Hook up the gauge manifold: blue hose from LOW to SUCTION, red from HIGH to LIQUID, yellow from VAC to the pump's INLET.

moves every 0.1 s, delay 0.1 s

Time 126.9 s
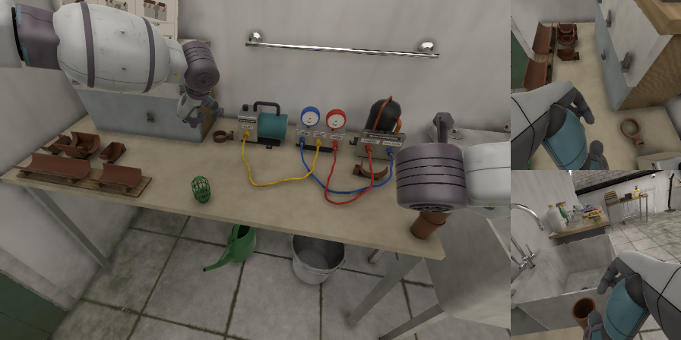C543 R607595331534571562588501452019t524530634i525586635m509554593e646509257 L464604422540581542591459492020t524469633i525414635m509446593e385514329 E516543

hold
R500501500 L500500500
hold
hold
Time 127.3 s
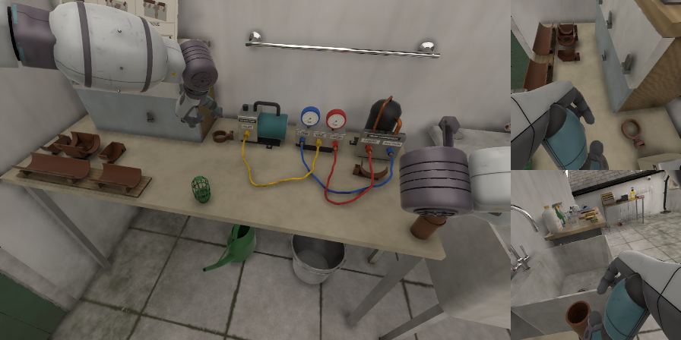C543 R608595329535571561587500450019t524530634i525586635m509554593e647509255 L463604421540581542591459492020t524469633i525414635m509446593e384514328 E516543

Rt500497504i499505507m500500505
Rt500486515i499518517m499502524
Rt500471519i501534518m497527550
Rt498463514i503533511m497567554
Rt499471505i506525502m498565537
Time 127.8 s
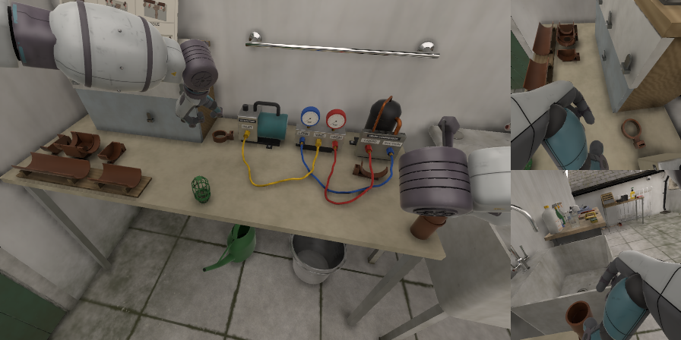C543 R608595329535571561587500450033t524522643i524598648m508554608e647509256 L463604421540581542591459492020t524469633i525414635m509446593e384514328 E516543

Rt498485499m500546512
Rt499494498m500523500
Rm500511499
hold
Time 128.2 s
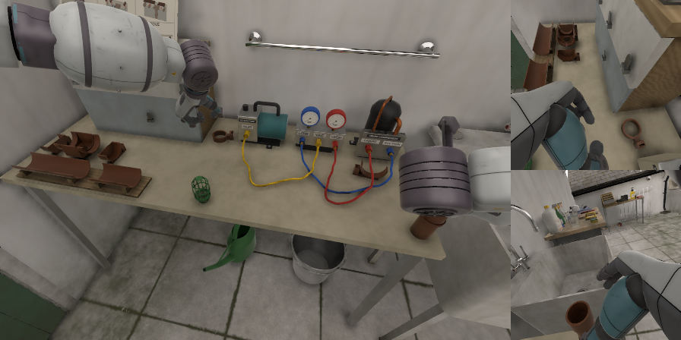C543 R608595329535571561587500450118t522489652i530630653m506624655e647509255 L463604421540581542591459492020t524469633i525414635m509446593e384514328 E516543

hold
hold
R503505504t500509501i500494501m500496500
R505510507t500512501i500491501m500493500
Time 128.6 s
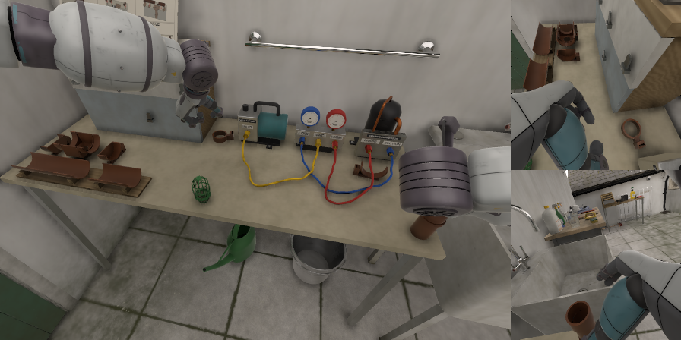C543 R608595329535571561587500450119t522487652i530630653m505630654e647509255 L463604421540581542591459492020t524469633i525414635m509446593e384514328 E516543

R506513509t500514501i500489500m500490500
R506512509501500499500t499512501i500490500m500489500
R506512509i500490500m500489500
R505511509t500507500i500490500m500489500e498501505
